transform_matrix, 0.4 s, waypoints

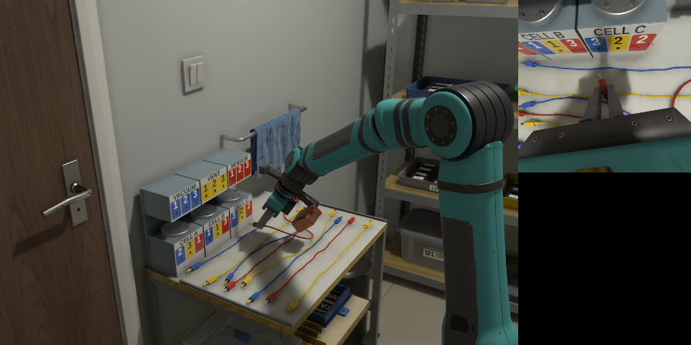R 764 -26 63, 45 29 -84, 52 -85 -1, 12. Base. Camera -283 763 769, 74 -55 -39, -61 -79 -2
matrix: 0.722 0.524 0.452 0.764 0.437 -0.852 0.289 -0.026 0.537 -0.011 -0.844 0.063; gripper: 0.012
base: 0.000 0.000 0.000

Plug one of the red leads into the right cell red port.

matrix: 0.792 0.337 0.509 0.803 0.281 -0.942 0.186 -0.076 0.542 -0.004 -0.840 0.055; gripper: 0.000
